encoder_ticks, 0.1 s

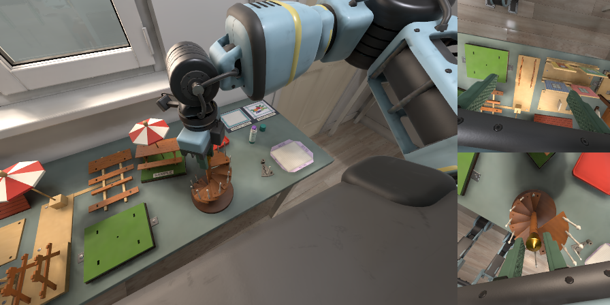R joints 136 28 -102 114 -76 80 34, 423 -86 199, 0 0 -100, 75 -66 0, 30. L joints 40 113 5 130 119 -89 38, 324 389 291, 0 0 -100, 0 100 0, 110. Torso joints 403. Base. Head -26 51. Camera 183 -33 522, 56 -27 -78, -43 -90 0
3600,2372,883,3350,1187,2962,2433,30,2499,3336,2101,3526,3398,1041,2480,110,403,0,0,2048,1757,2632

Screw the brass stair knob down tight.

3583,2375,901,3349,1178,2977,2123,30,2499,3335,2101,3526,3398,1041,2480,110,403,0,0,2048,1757,2632
